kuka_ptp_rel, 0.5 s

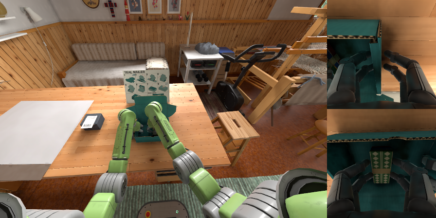R joints -26 9 53 46 36 -121 -23, 574 18 907, 19 0 -98, 1 100 0, 51, tips 18 -33 146, 18 33 146, -18 28 146, -18 -29 146. L joints -4 -6 55 61 37 -114 -49, 582 163 883, 28 -1 -96, 2 100 0, 18, tips 19 13 144, 18 -21 144, -18 -20 144, -18 13 144. Torso joints 717. Base. Head -4 45. Camera 115 -5 1571, 70 -5 -71, -7 -100 0

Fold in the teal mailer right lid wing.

R: PTP_REL {A1 0.02, A2 -0.17, A3 0.16, A4 0.09, A5 0.07, A6 -0.12, A7 0.04}
R: GRIP(68.8)
R: SET_thumb({thumb_x 0.0, thumb_y -3.6, thumb_z 0.0})
R: SET_index({index_x 0.0, index_y 2.8, index_z 0.2})
R: SET_middle({middle_x 0.0, middle_y 2.9, middle_z 0.3})
R: SET_ring({ring_x 0.0, ring_y -3.0, ring_z 0.0})
L: PTP_REL {A1 -0.01, A2 -0.06, A3 0.01, A4 0.06, A5 -0.02, A6 0.02, A7 0.00}
L: GRIP(45.6)
L: SET_thumb({thumb_x 0.0, thumb_y 7.5, thumb_z 2.2})
L: SET_index({index_x 0.0, index_y -2.2, index_z 0.9})
L: SET_middle({middle_x 0.0, middle_y -1.9, middle_z 2.2})
L: SET_ring({ring_x 0.0, ring_y 7.5, ring_z 2.0})
